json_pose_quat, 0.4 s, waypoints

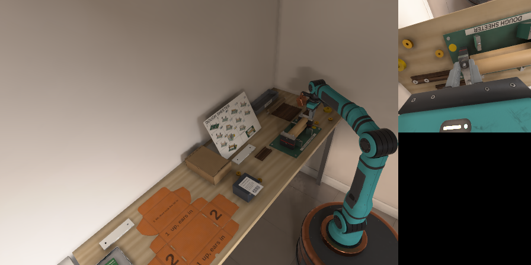R 376 -484 128, 1 1 -100, 34 94 1, 21. Base. Camera 349 1047 1269, 39 -66 -64, -90 -41 -13
{"arm": {"position": [0.376, -0.484, 0.128], "rotation": [0.002, 0.170, 0.985, 0.006], "gripper": 0.021}, "base": [0.000, 0.000, 0.000]}

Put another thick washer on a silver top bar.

{"arm": {"position": [0.376, -0.484, 0.120], "gripper": 0.017}}
